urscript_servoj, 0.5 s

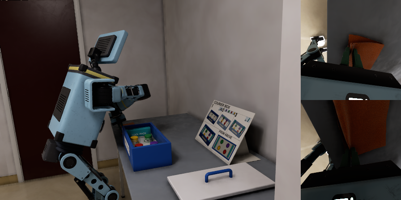R joints 111 -16 -115 102 69 -81 51, 303 108 31, 26 -8 -96, 92 -27 28, 6. L joints 106 73 -116 136 47 -59 149, 356 292 31, 26 -9 -96, 92 -28 28, 11. Torso joints 417. Base. Camera -360 -1501 591, 49 85 -19, 86 -51 -6
servoj([1.9301, -0.2827, -2.0039, 1.7826, 1.2048, -1.4050, 0.8865]) # right
rq_move(240) # right
servoj([1.8467, 1.2824, -2.0210, 2.3817, 0.8163, -1.0337, 2.5951]) # left
rq_move(231) # left
set_torso([0.417])
set_base([0.000, 0.000, 0.0000])

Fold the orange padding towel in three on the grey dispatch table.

servoj([1.8824, -0.2770, -1.9799, 1.7794, 1.1706, -1.4555, 0.8785]) # right
rq_move(235) # right
servoj([1.8352, 1.3019, -2.0286, 2.3934, 0.7851, -1.0173, 2.6004]) # left
rq_move(234) # left
set_base([0.000, 0.000, -0.0004])
